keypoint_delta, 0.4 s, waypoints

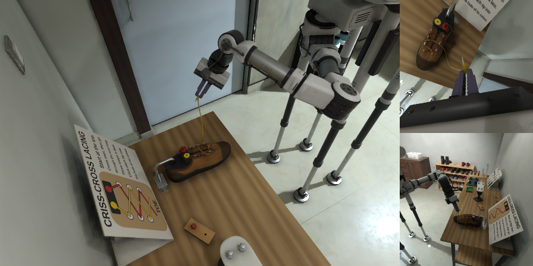R -38 676 727, -48 88 -6, -84 -43 33, 6. Camera 1734, -4 78 63, 100 6 0

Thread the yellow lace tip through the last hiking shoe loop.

R497567451505502518512507499
